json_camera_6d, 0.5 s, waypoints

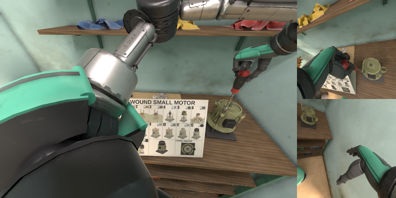R 421 244 -137, 1 77 64, 76 -42 50, 96, tips 15 -12 123, 21 106 124, 4 106 125, -13 107 122, -28 104 102. L 353 -86 398, 18 69 70, 38 60 -70, 14, tips 15 -26 124, 16 -66 125, 7 -45 63, -10 -43 56, -22 -42 51. Base. Head 57 39. Camera 586, -1 -77 -63
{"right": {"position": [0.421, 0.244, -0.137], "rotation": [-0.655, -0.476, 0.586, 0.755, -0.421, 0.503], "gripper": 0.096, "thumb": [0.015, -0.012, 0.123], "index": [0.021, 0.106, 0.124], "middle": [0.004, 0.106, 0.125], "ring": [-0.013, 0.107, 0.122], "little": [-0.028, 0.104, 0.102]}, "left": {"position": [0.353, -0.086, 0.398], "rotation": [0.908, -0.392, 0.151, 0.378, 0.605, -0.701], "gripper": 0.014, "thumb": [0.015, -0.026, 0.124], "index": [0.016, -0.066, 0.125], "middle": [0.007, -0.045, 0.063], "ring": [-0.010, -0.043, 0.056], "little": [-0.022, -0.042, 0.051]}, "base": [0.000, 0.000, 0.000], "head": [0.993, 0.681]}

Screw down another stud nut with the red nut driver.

{"right": {"position": [0.420, 0.244, -0.137], "rotation": [-0.655, -0.476, 0.587, 0.755, -0.421, 0.502], "gripper": 0.096, "thumb": [0.015, -0.012, 0.123], "index": [0.021, 0.106, 0.124], "middle": [0.004, 0.106, 0.125], "ring": [-0.013, 0.107, 0.122], "little": [-0.028, 0.104, 0.102]}, "left": {"position": [0.353, -0.083, 0.399], "rotation": [0.914, -0.384, 0.130, 0.358, 0.614, -0.703], "gripper": 0.000, "thumb": [0.019, -0.063, 0.108], "index": [0.022, -0.030, 0.107], "middle": [0.007, -0.045, 0.063], "ring": [-0.010, -0.043, 0.056], "little": [-0.022, -0.042, 0.051]}, "base": [0.000, 0.000, 0.000], "head": [0.992, 0.681]}
